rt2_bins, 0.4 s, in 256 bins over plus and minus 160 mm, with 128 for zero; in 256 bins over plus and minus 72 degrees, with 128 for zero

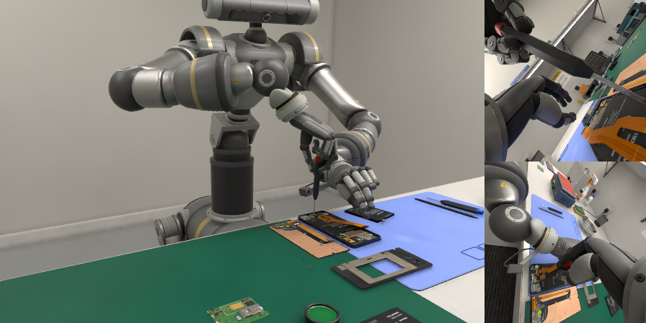R 674 -135 115, 0 0 -100, 61 79 0, 3, tips 13 31 104, 21 46 105, 5 47 105, -9 36 47, -18 35 43. L 780 -107 56, 82 -10 -57, -48 43 -76, 19, tips 13 -24 104, 20 -55 105, 6 -55 105, -8 -34 56, -18 -32 50. Camera 1250 -619 298, -86 46 -23, 48 88 0

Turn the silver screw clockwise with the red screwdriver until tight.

0 128 128 128 128 128 156 255 128 128 128 128 128 128 128 128 128 128 128 128 128 128 128 128 128 128 128 128 128 195 128 128 128 128 128 128 128 128 128 128 128 128 128 128 128
